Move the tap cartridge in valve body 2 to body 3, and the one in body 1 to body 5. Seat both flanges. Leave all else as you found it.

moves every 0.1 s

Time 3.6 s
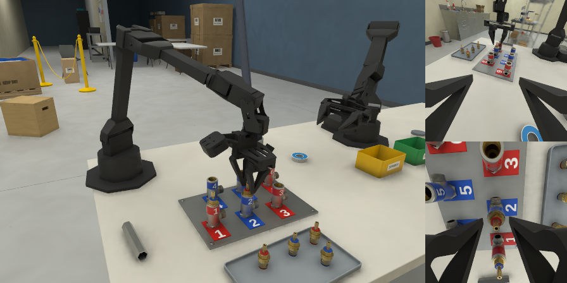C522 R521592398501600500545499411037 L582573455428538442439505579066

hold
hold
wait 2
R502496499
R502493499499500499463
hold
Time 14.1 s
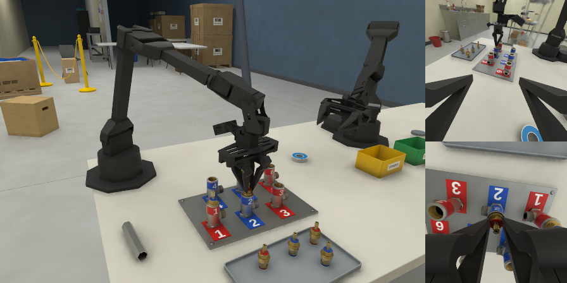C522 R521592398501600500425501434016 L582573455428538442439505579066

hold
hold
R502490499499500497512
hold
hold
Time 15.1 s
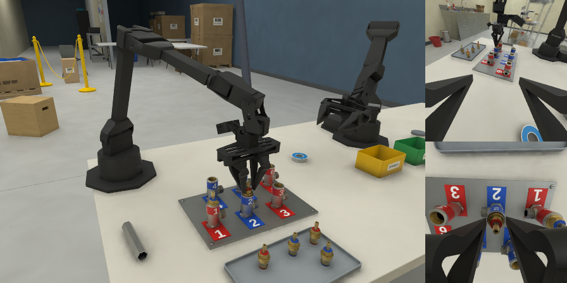C522 R521592398501600500410501456028 L582573455428538442439505579066

R502490498500571497500
R502490499500572497500
R502490499500573497500
R502490499500573497500
R502490499500573497500
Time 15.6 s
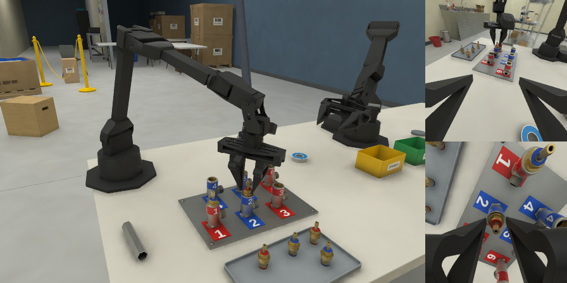C522 R521592398501600500419501559028 L582573455428538442439505579066

R502490499500573497500
R502490499500573497500
R502490499500572497500
R502490499500572497500
R502490499500573497500
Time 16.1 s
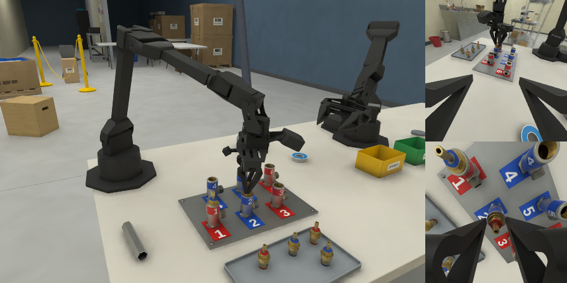C522 R521592398501600500504500600028 L582573455428538442439505579066

R502490499500573497500
R502490499500573497500
R502490499500572497500
R502490499500573497500
R502490499500573497500
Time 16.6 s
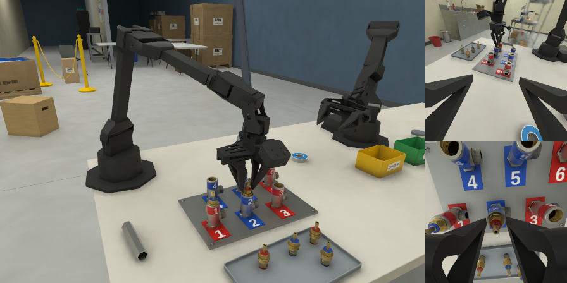C522 R521592398501600500595499532028 L582573455428538442439505579066

R502490499500573497500
R502490499500572497500
R502490499500572497500
R502490499500573497500
R502490499500573497500
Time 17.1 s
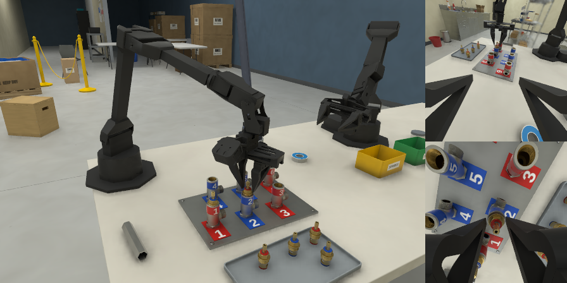C522 R521592398501600500572499431028 L582573455428538442439505579066

R502490499500569497500
R502490499500548497500
R502490499499525497500
hold
hold
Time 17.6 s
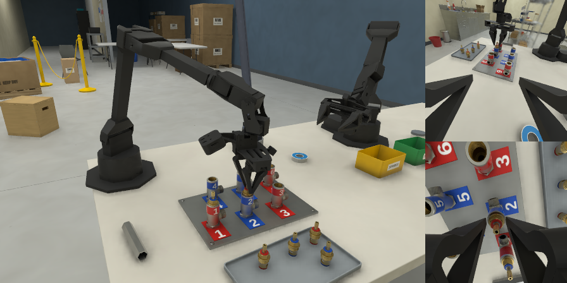C522 R521592398501600500527500404028 L582573455428538442439505579066

R502490499499501498472
hold
hold
hold
R502490499499496498500
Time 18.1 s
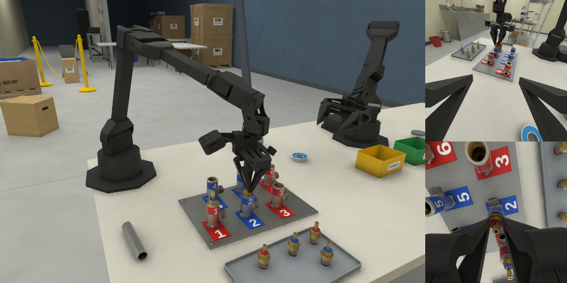C522 R521592398501600500527500404016 L582573455428538442439505579066

R502490499498476498500
R502490499498452498500
R502490499497434498500
R502490499497428498500
R502489499497427498500
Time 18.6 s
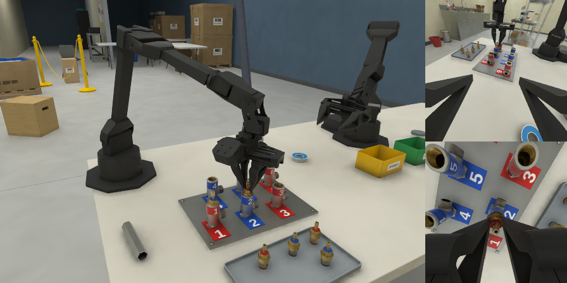C522 R521592398501600500586499449016 L582573455428538442439505579066

R502489499497427498500
R502489499497427498500
R502489499497427498500
R502489499497428498500
R502489499497427498500
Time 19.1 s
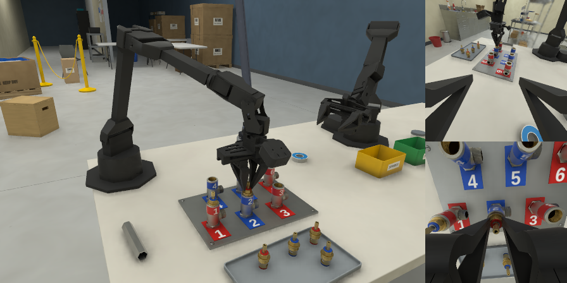C522 R521592398501600500590499544016 L582573455428538442439505579066

R502489499497427498500
R502489499497427498500
R502489499497428498500
R502489499497427498500
R502489499497427498500
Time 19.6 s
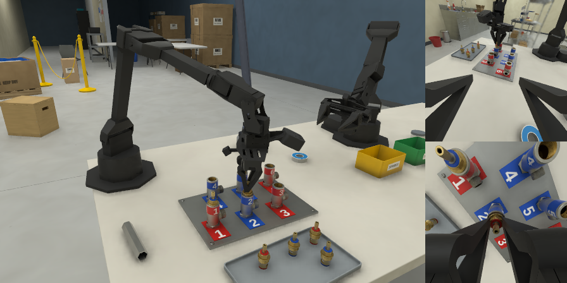C522 R521592398501600500492500600016 L582573455428538442439505579066

R502489499497427498500
R502489499497427498500
R502489499497427498500
R502489499497427498500
R502489499497427498500
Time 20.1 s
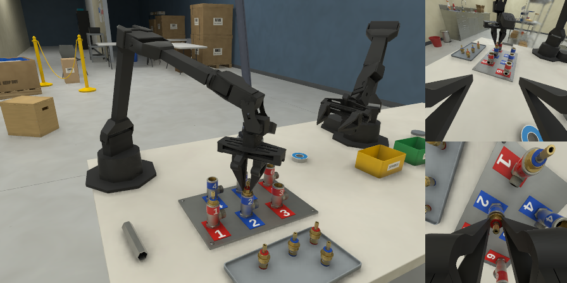C522 R521592398501600500408501539016 L582573455428538442439505579066

R502489499497427498500
R502489499497427498500
R502489499497427498500
R502489499497431498500
R502489499497451498500
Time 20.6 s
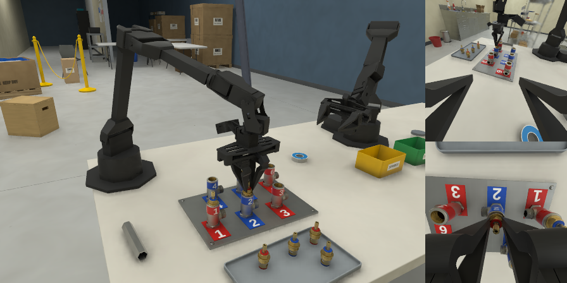C522 R521591398501600500416501446016 L582573455428538442439505579066

hold
hold
R502489499499498497500
hold
hold
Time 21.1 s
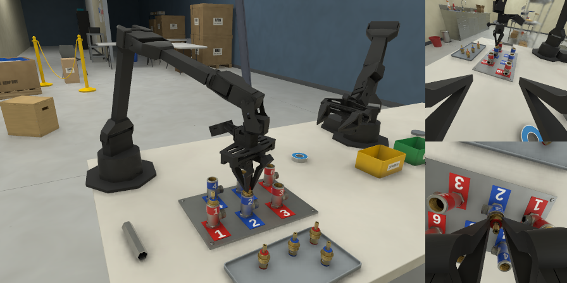C522 R521591398501600500429501429016 L582573455428538442439505579066

R502489499499499497512
hold
hold
hold
R502489499498504497500
R502489499499524497500
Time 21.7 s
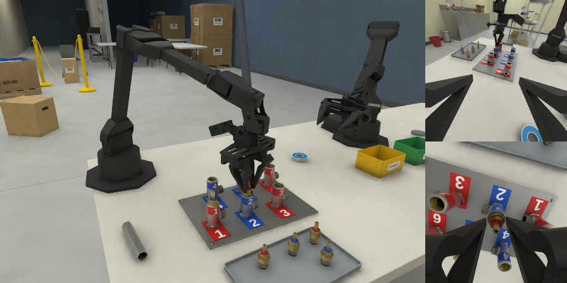C522 R521591398501600500430501429028 L582573455428538442439505579066

R502489498499548497500
R502489498500565497500
R502489498500571497500
R502489499500573497500
R502489499500573497500
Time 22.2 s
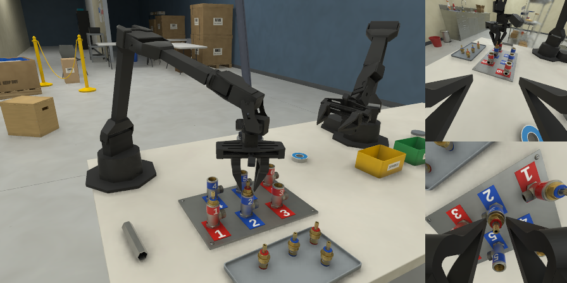C522 R521591398501600500400501508028 L582573455428538442439505579066

R502489499500573497500
R502489499500573497500
R502489499500573497500
R502489499500572497500
R502489499500572497500
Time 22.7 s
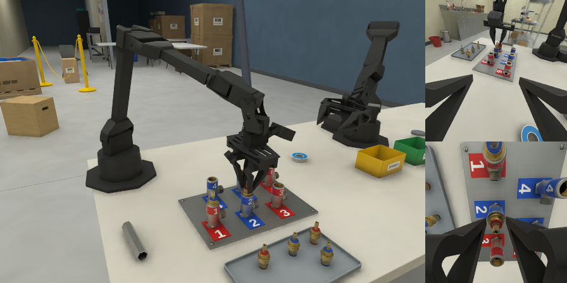C522 R521591398501600500462500592028 L582573455428538442439505579066

R502489499501572497500
R502489499501573497500
R502489499501573497500
R501489499500573497500
R501489498500573497500
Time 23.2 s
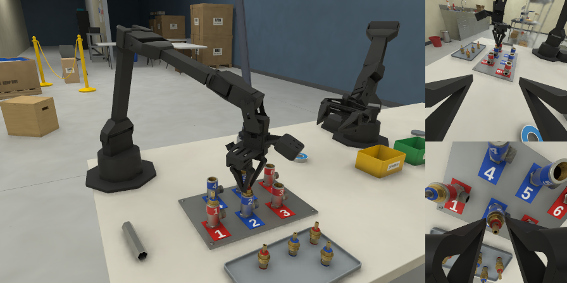C522 R521591398501600500555499583028 L582573455428538442439505579066

R502489498500573497500
R502489499500573497500
R502489499500573497500
R502488499500573497500
R503488499500572497500
